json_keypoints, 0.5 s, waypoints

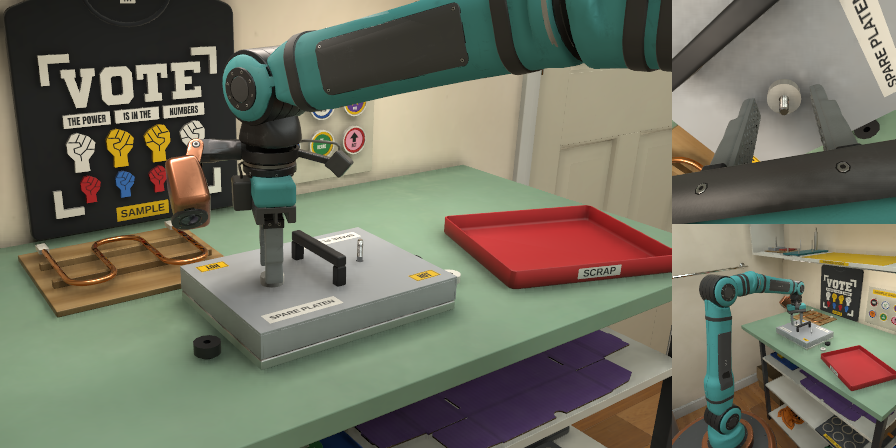R 679 178 72, 0 0 -100, -93 38 0, 46. Camera -69 590 432, 78 -53 -34, -56 -83 2
{"arm": {"points": [678.4, 178.2, 191.9, 709.1, 165.5, 72.0, 648.3, 190.3, 71.8]}}

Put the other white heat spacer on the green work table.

{"arm": {"points": [678.0, 178.5, 182.5, 708.6, 165.9, 62.6, 647.8, 190.7, 62.4]}}
